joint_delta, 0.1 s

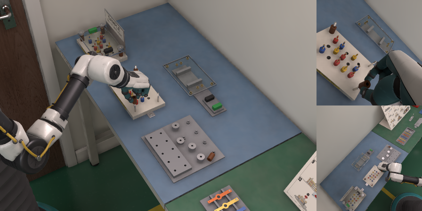R joints 5 14 103 1 -73 21, 468 -334 83, 0 0 -100, 95 -31 0, 3, tips 16 34 124, 16 59 126, 7 45 63, -10 43 56, -22 42 51. Torso joints 447. Base. Camera -352 -929 1145, 58 36 -74, 52 -85 -1

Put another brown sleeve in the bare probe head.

R498498491498511500497t501510497i501489496m500499500r500500500l500500500 B500500500
